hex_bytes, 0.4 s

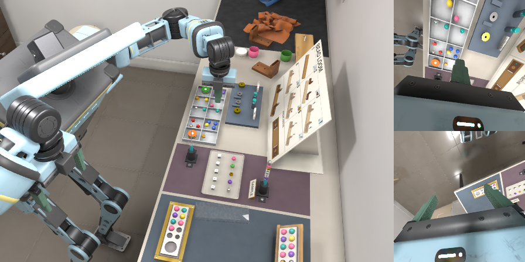R -291 694 478, 0 100 0, 42 0 91, 110. L 79 902 990, 1 100 -1, 99 -1 -14, 0. Base. Camera 1031, 0 73 68, 100 0 0

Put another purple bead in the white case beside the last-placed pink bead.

800800800800800800000D617068F580C80A7B1FFE800800800
